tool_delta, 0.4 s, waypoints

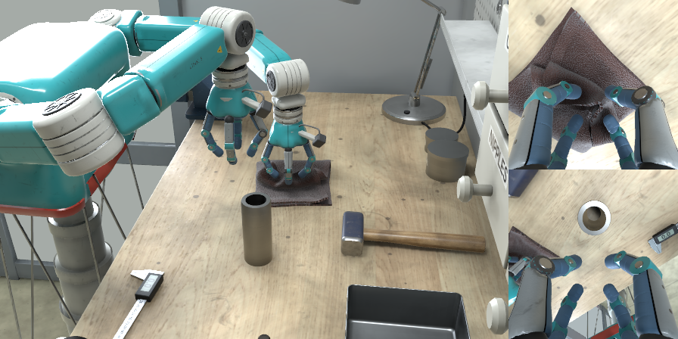R -52 492 926, 0 100 0, -99 0 11, 41, tips 0 -27 123, 27 0 123, 0 27 123, -27 0 123. L 49 647 1107, 0 100 -1, -4 -1 -100, 41, tips 0 27 123, 27 0 123, 0 -27 123, -27 0 123. Camera 696, -2 50 87, 100 4 0

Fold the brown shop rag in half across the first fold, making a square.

R500500500t500499500i500500500m500500500r500500500 L500539494494505500499t500500500i499500500m500501500r501500500
